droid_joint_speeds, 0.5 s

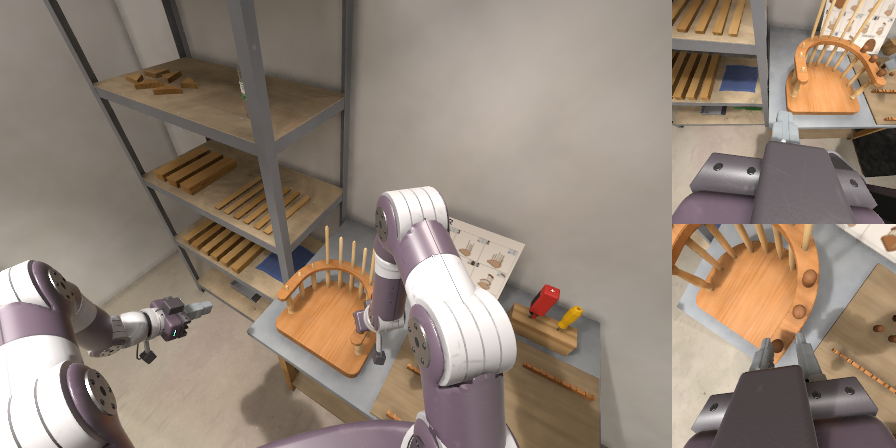R joints 1 35 30 120 0 -31 0, 416 -192 1008, 43 -1 -90, -2 -100 0, 34. L joints 28 44 27 92 -93 -54 18, 511 225 1074, 50 -65 -57, -81 -59 -3, 0. Torso joints 896. Base. Camera 24 -16 1777, 71 -16 -69, -22 -98 0

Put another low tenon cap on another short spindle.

[0.61, 0.06, 0.00, -0.11, -0.02, 0.04, 0.01, 0.64, 0.00, 0.00, 0.00, 0.00, 0.00, 0.00, 0.00, 1.00, 0.000, 0.000, 0.000, 0.000]
